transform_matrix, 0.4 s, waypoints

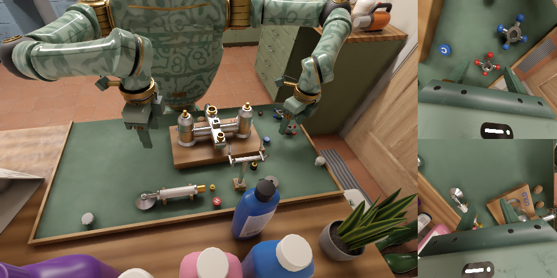R 518 -90 1037, 0 1 -100, -97 24 0, 54. L 455 353 937, 0 0 -100, -42 91 0, 75. Base. Camera 892 -19 1440, -63 13 -76, 17 98 3
right matrix: -0.244 -0.970 0.004 0.518 -0.970 0.244 0.008 -0.090 -0.009 -0.002 -1.000 1.037; gripper: 0.054
left matrix: -0.908 -0.420 -0.005 0.455 -0.420 0.908 0.002 0.353 0.003 0.004 -1.000 0.937; gripper: 0.075
base: 0.000 0.000 0.000

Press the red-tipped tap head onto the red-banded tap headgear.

right matrix: -0.241 -0.970 0.009 0.517 -0.970 0.242 0.005 -0.090 -0.007 -0.008 -1.000 1.037
left matrix: -0.912 -0.411 -0.005 0.455 -0.411 0.912 0.007 0.353 0.001 0.008 -1.000 0.921
base: 0.000 0.000 -0.001
